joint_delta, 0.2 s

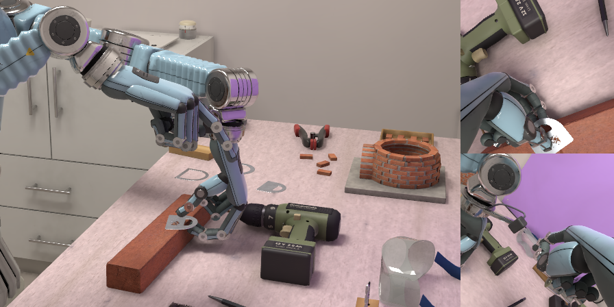R joints 53 74 -13 108 71 -74 22, 609 -252 999, 0 0 -100, 96 29 0, 0, tips 34 119 85, 32 167 127, 6 63 69, -10 58 62, -21 57 57. L joints 100 2 -54 18 74 -96 45, 587 -103 827, -81 -15 -57, -56 -10 82, 17, tips 16 -64 129, 26 -97 127, 7 -98 127, -9 -63 71, -21 -61 63. Torso joints 274. Camera 933 -1275 1373, -22 92 -32, 97 24 2

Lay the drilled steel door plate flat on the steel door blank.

Rt500500500i500500500m500500500r500500500l501500500 L498503499508499499505497t500495500i500500499m500501500r500500500l501501500
